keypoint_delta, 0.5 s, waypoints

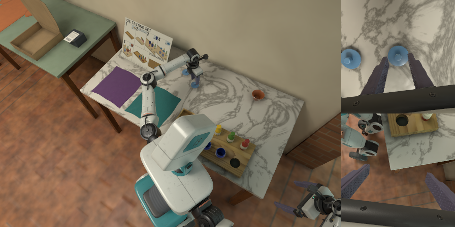R 454 1026 144, -26 91 33, 78 0 63, 128. L 96 1182 914, 9 99 6, 51 0 -86, 44. Base. Camera 1246, -6 87 48, 100 6 0

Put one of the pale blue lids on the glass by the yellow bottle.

R500500500 L502532500492500513506500489 B500500500
